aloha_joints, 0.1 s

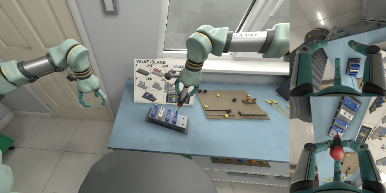R joints 114 31 -110 103 -100 94 -121, 486 -139 1020, 0 1 -100, 94 -35 0, 25, tips 0 -22 146, 17 9 145, -19 9 146. L joints 88 54 -80 111 -130 122 32, 457 278 980, 0 1 -100, 96 27 0, 62, tips 0 39 147, 34 -19 146, -34 -20 146. Torso joints 358. Base. Head 5 46. Camera 107 7 1393, 69 6 -72, 8 -100 0
[1.540, 0.935, -1.404, 1.944, -2.272, 2.122, 0.550, 0.44, 0.000, 0.039, 0.147, 0.034, -0.019, 0.146, -0.034, -0.020, 0.146, 1.981, 0.545, -1.918, 1.798, -1.747, 1.632, -2.117, 0.18, 0.000, -0.022, 0.146, 0.017, 0.009, 0.145, -0.019, 0.009, 0.146, 0.358, 0.000, 0.000, 0.000, 0.082, 0.798]

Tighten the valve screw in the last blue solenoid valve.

[1.540, 0.934, -1.404, 1.944, -2.272, 2.123, 0.550, 0.44, 0.000, 0.039, 0.147, 0.034, -0.019, 0.146, -0.034, -0.020, 0.146, 1.968, 0.556, -1.906, 1.801, -1.759, 1.635, -1.909, 0.07, -0.002, -0.001, 0.135, 0.006, 0.000, 0.139, 0.003, -0.011, 0.129, 0.358, 0.000, 0.000, 0.000, 0.081, 0.798]
